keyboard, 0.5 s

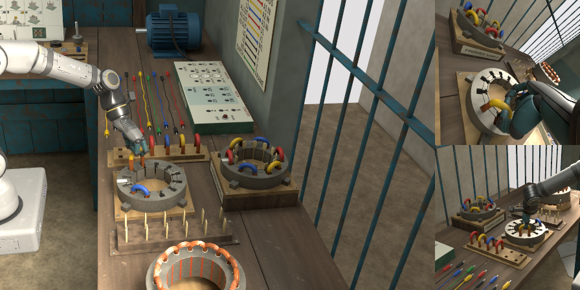R -176 743 1105, 2 100 5, 69 2 -72, 2, tips 15 28 90, 19 47 91, 5 37 53. Base. Camera 1637, 4 53 85, 100 -7 0

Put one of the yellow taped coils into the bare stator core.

> f23 x2
